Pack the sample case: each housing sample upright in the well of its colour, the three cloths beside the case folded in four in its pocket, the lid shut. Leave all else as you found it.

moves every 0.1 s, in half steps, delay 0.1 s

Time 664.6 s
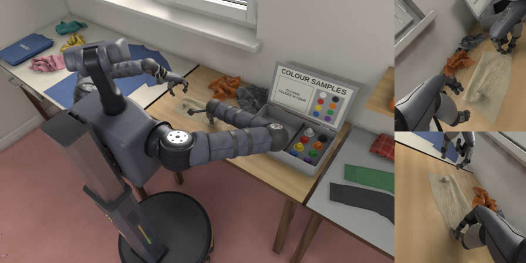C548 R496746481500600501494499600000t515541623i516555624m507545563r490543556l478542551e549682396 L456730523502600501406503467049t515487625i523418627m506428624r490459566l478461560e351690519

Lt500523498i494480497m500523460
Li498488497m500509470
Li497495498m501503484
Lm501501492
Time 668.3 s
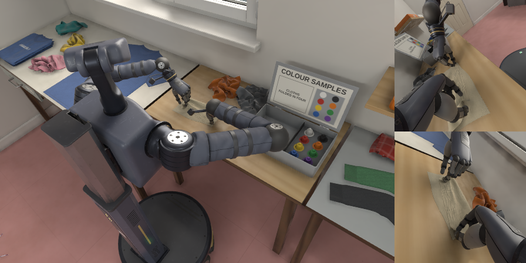C548 R496746482500600501494499600000t515541623i516555624m507545563r490543556l478542551e549683396 L460741513502600499423502564013t515473624i516434625m506457574r491460566l479461560e364695522

Lt500492499i500507499m500500499r500500499l500500499
Lt500503501i499497501m500500502r500500501l500500501
Lt500497499i500504499m500500501
L501500499t500503501i500497501r500500501
L501508496t501494499i501506499m500500499r500500499l501500499
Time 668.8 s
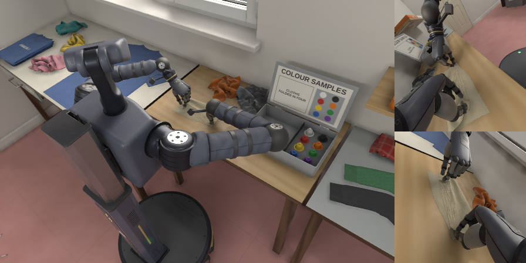C548 R496746481500600501494499600000t515541623i516555624m507545563r490543556l478542551e549683396 L459741513502600499424502565004t515467623i516440624m506457574r490460566l478461559e364695522

L500516494t501487496i502512496m500500497r500500497l501500497
L499518496t499502501i499498501m500500501r500500501l500500501
L500518497t499506502m500500501
L500514500r500500502l500500502
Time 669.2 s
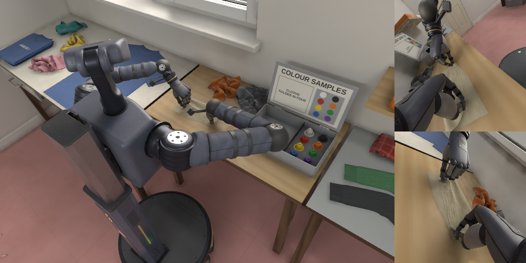C548 R496746481500600501494499600000t515541623i516555624m507545563r490543556l478542551e549683396 L460744512502600499424502565000t516460622i517447623m506457572r490460564l479461558e364696521

L500510500
hold
Li500499500
Lt500499500i500501500
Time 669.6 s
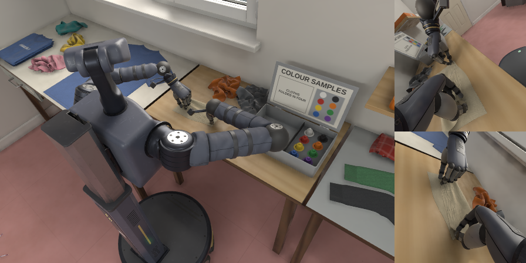C548 R496746482500600501494499600000t515541623i516555624m507545563r490543556l478542551e549683396 L460746512501600499424502564006t515469625i515438626m506457574r490460566l479461560e364697521

hold
Lt500495500i500505500
Lt500494500i501506500
Li501506500
Lt500495500i501506500
Lt500495500i501506500
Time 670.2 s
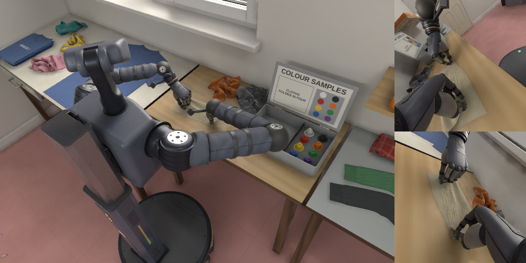C548 R496746481500600501494499600000t515541623i516555624m507545563r490543556l478542551e549683396 L460746512502600499424502565000t515463625i516444626m506457574r490460566l479461560e364697521

Lt500495500i501506499
Lt500493499i501507498
Lt500492499
Lt501492497i501508497
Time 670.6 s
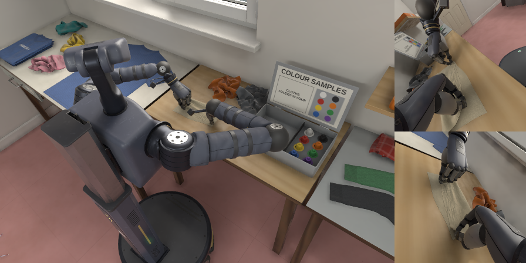C548 R496746481500600501494499600000t515541623i516555624m507545563r490543556l478542551e549683396 L460746512502600499424502565000t515461626i517446626m506457574r490460566l479461560e364697521

Lt502481493i503519493m500500498r500499498l500500498
Lt503471487i505529486m500500497r500500497l501500497
Lt504468485i506532484m500500497r500500497
Lm500500497r500500497l501499497
